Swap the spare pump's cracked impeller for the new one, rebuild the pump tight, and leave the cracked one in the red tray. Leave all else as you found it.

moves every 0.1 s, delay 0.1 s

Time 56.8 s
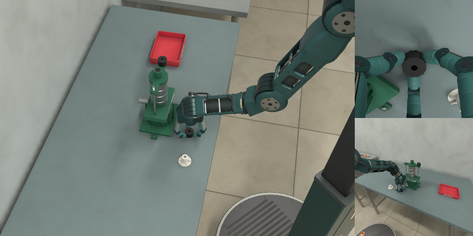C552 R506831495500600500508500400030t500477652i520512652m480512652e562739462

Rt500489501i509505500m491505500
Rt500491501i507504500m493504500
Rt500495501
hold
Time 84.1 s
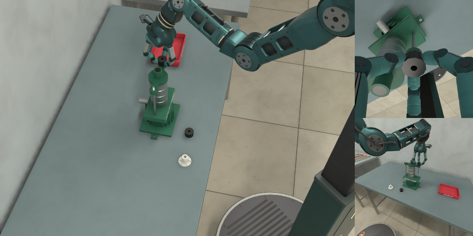C552 R482772527500600500591500541025t500479651i518510651m481511651e547723492

R500499501500445500500i478487487
R500499501500444500500t500516492i480488489m520489489
R500499501500449500500t500507497i491495496m509495496
R500499501500458500500t500499500i500500501m500500501
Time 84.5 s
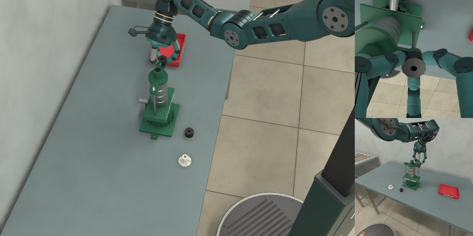C552 R482772527500600500534500594026t500479652i518510652m481511651e538709500

R500499501500484500500t500499500i501500500m499501500
R500499501500515499500t500499500i501501500m499501500
R501500501500538499500t500499499i502501499m499501499
R501500500500550500500t500497499i503502499m497502499
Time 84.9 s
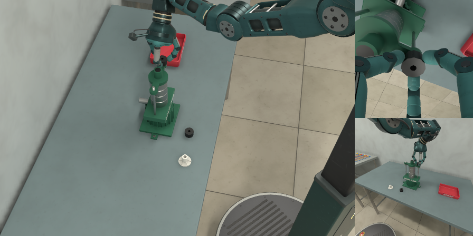C552 R482771528500600500544500590030t500476652i520511652m479512652e539711500

R500500500500555500500t500493500i506503500m495503500
R500500500500556500500t500493501i506503501
R500500499500555500500t500495501m497502501
R500501498500555500500t500500501i500500501m499500501
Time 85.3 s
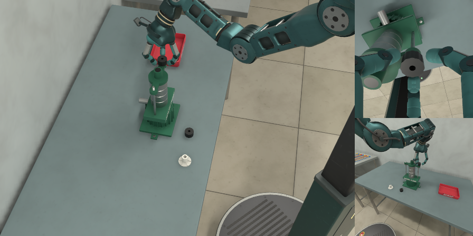C552 R482771528501600500596500529043t500469652i525515652m475515652e548724490

R500500499501550500500t500507500i494497500m505497500
R500500499501542500500t500512500i490494500m510494500
R500500499500516501500t500502499i497499499m502499499
R500501499500485500500t500507497i491495496m509495496
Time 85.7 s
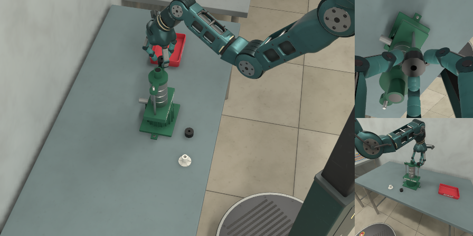C552 R482771527500600500597500475030t500477653i520512653m480512653e551729484

R500501500500462499500t500512494i483490490m516491491
R500500501500450500500t500519491i476486486m523487487
R500499501499445500500t500517492
R500499501499444500500i478488487m521488488
